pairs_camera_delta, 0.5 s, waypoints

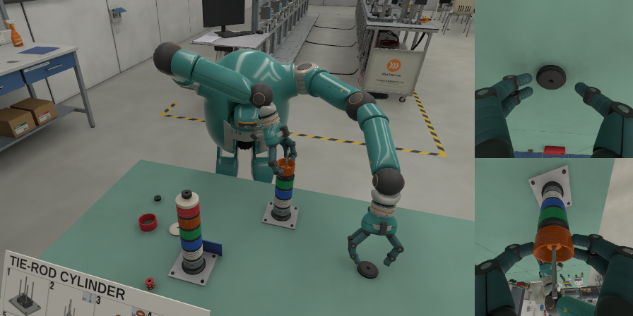R 149 29 968, 35 88 32, 50 -46 73, 49, tips 0 -35 134, 12 31 132, -12 32 133. L 374 285 877, -6 95 29, 99 10 -14, 64, tips 0 41 141, 12 -40 142, -12 -40 142. Base. Camera 746, 1 -84 -54

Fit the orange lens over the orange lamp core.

R: position x=+2 y=+10 z=+4 rotation rx=-1.3 ry=+0.0 rz=+0.0 grip=-15 thumb thumb_x=+0 thumb_y=+7 thumb_z=-2 index index_x=+0 index_y=-5 index_z=-2 middle middle_x=+0 middle_y=-4 middle_z=-1 | L: position x=+0 y=+0 z=+0 grip=-1 thumb thumb_x=+0 thumb_y=+0 thumb_z=+0 index index_x=+0 index_y=+0 index_z=+0 middle middle_x=+0 middle_y=+0 middle_z=+0
